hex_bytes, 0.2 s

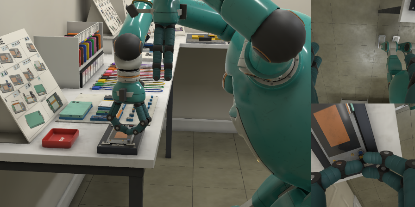R -63 444 1319, 1 100 0, 94 -1 -35, 0, tips 0 -10 130, 12 8 132, -12 5 130. L 24 213 1088, 0 100 0, 9 0 100, 126, tips 0 75 145, 12 -74 147, -12 -74 147. Base. Camera 1251, 1 26 96, 100 -2 0

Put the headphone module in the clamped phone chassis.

777825852800800800FFF800800800800800800800800800800800800800800800000800800800800800800800800800800800800
